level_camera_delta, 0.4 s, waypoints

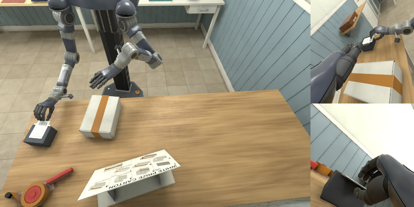R -663 865 426, -8 43 -90, -3 -90 -43, 24, tips 15 28 124, 21 67 125, 4 68 125, -12 66 122, -27 68 109. L -257 693 588, -19 97 -12, 83 22 51, 27, tips 55 -104 74, 27 -143 97, 5 -150 106, -18 -145 98, -40 -124 84. Base. Camera 1745, 3 84 54, 100 -3 0

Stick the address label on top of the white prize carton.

R498502477499500500496t499501500i500497499m500498499r500500500l500499500 L499500500500500500501t500500500i500501501m500497496r500500500l500500500 B500500500
